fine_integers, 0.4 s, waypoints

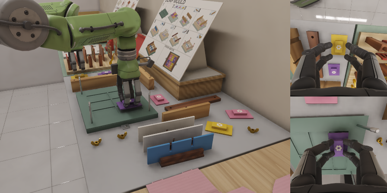R 611 -122 47, 0 0 -100, -36 -93 0, 21, tips 18 -18 146, 18 18 146, -18 18 146, -18 -18 146. L 637 288 51, 0 0 -100, 32 95 0, 33, tips 18 25 147, 18 -24 146, -18 -24 146, -18 24 146. Base. Camera 187 -662 407, 61 65 -45, 73 -68 -1
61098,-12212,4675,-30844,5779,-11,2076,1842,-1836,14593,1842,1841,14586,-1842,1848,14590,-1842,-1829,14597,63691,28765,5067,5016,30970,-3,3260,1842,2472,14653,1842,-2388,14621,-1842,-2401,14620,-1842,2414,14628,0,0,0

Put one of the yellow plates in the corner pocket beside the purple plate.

61034,-12380,4697,-30845,5783,-15,635,1842,-695,14158,1842,163,13948,-1842,166,13952,-1842,-157,13957,63546,28721,5250,5017,30966,2,3289,1842,2482,14659,1842,-2418,14621,-1842,-2447,14619,-1842,2496,14613,0,0,-1
